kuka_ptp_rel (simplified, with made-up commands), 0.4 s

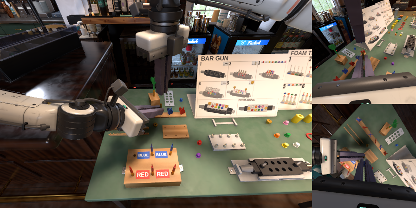R joints 112 10 -91 76 -70 98 -157, 470 -11 1109, 0 0 -100, 69 -72 0, 6. L joints 105 44 -117 134 20 -38 84, 463 -2 1021, 59 -63 -50, -73 -68 0, 7. Torso joints 377. Base. Camera 152 2 1350, 72 1 -69, 2 -100 0

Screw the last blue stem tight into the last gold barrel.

R: PTP_REL {A1 -1.38, A2 0.50, A3 -1.44, A4 1.74, A5 -0.87, A6 -2.28, A7 0.54}
R: GRIP(0.0)
L: PTP_REL {A1 0.10, A2 0.01, A3 0.00, A4 0.02, A5 0.10, A6 0.02, A7 -0.02}
L: GRIP(0.0)
